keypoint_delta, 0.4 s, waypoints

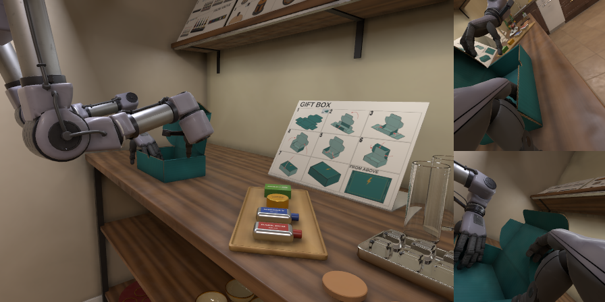R -122 149 952, -16 74 65, 1 -66 75, 69, tips 15 4 124, 24 89 125, 5 87 125, -14 87 121, -36 86 110. L -323 248 1072, 0 100 3, -80 -2 60, 96, tips 15 12 123, 26 -106 124, 5 -107 125, -16 -106 122, -40 -103 103. Base. Camera 266, 0 18 98, 100 -1 0

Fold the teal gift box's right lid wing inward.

R498490490505506486509508498t500499500i500501500m500504500r500504500l499503499 L501517493484492505483508505t500500500i500501501m500503503r500499500l500500500 B500500500
